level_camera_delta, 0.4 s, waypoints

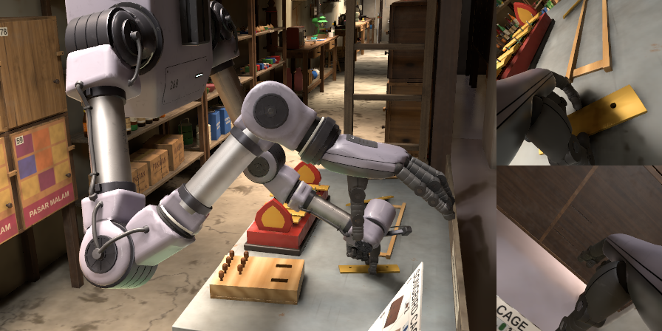R 192 289 703, 34 93 -10, 92 -36 -15, 96, tips 15 -12 123, 26 105 124, 5 106 125, -16 106 122, -40 102 103. L 304 726 1414, 0 100 0, 13 0 -99, 20, tips 15 -21 109, 23 -69 110, 5 -44 68, -12 -41 60, -27 -39 54. Base. Camera 728, -1 29 96, 100 3 0

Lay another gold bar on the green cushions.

R500501500499500501500 L500483500500500500486t502479493i498519491m500499499r500500500l500500499 B500500500
